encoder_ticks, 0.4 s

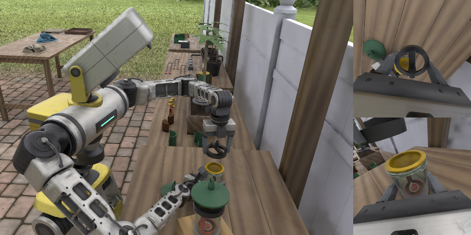R joints 55 11 -93 88 -15 -14 -107, 428 202 38, 37 89 -25, 92 -38 0, 71. L joints 81 57 -73 110 88 -101 -10, 418 250 146, 0 1 -100, 89 46 1, 80. Torso joints 431. Base. Camera 559 -666 726, -28 85 -44, 94 33 3
2672,2173,987,3050,1882,1885,829,71,2974,2692,1212,3298,3051,902,1932,80,431,0,0,2048

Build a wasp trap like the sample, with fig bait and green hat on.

2672,2173,987,3050,1883,1885,829,61,2958,2599,1202,3279,3025,913,2185,70,431,0,0,2048
